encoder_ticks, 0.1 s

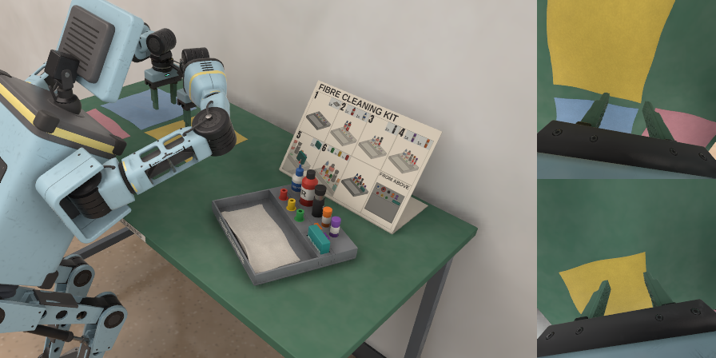R joints 147 22 -86 88 -71 102 -21, 523 -79 117, 0 0 -100, -100 0 0, 58. L joints 146 25 -85 91 109 -103 -20, 521 102 117, 0 0 -100, -100 -3 0, 59. Torso joints 252. Base. Camera -329 -1303 920, 57 60 -56, 75 -66 6
3723,2295,1064,3051,1241,3205,1806,58,3714,2337,1078,3079,3286,878,1815,59,252,0,0,2048

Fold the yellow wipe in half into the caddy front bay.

3694,2272,1048,2992,1205,3188,1761,58,3683,2326,1066,3026,3246,891,1765,59,252,0,0,2048
